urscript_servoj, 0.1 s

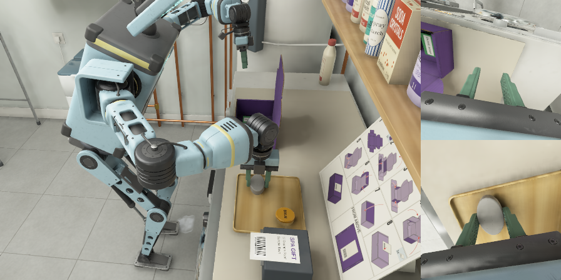R joints 110 59 -86 100 -94 88 -49, 515 -343 885, 0 1 -100, 100 0 0, 45. L joints 134 62 -93 121 101 -82 58, 453 247 1010, 14 -20 -97, 3 98 -19, 40. Torso joints 396. Base. Camera 473 -1098 1631, -11 79 -61, 99 11 -3
servoj([1.9284, 1.0300, -1.5053, 1.7390, -1.6343, 1.5319, -0.8609]) # right
rq_move(150) # right
servoj([2.3338, 1.0888, -1.6262, 2.1084, 1.7614, -1.4267, 1.0090]) # left
rq_move(163) # left
set_torso([0.396])
set_base([0.000, 0.000, 0.0000])

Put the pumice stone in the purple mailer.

servoj([1.9373, 1.0310, -1.4994, 1.7412, -1.6275, 1.5444, -0.8602]) # right
rq_move(155) # right
set_base([0.000, 0.000, -0.0001])
